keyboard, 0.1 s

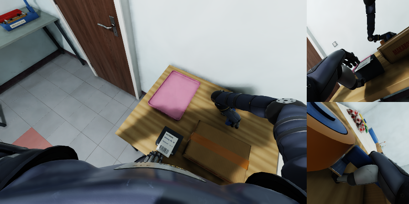R 472 730 255, 7 92 -38, 88 -24 -42, 13, tips 78 13 102, 19 34 73, 6 49 73, -10 51 68, -14 29 73. L 24 676 48, 41 64 65, -35 77 -54, 47, tips 15 -16 124, 21 -78 126, 4 -78 125, -13 -79 121, -28 -81 109. Base. Head 7 60. Camera 758, 0 87 50, 100 0 0

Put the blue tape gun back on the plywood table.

R> z7
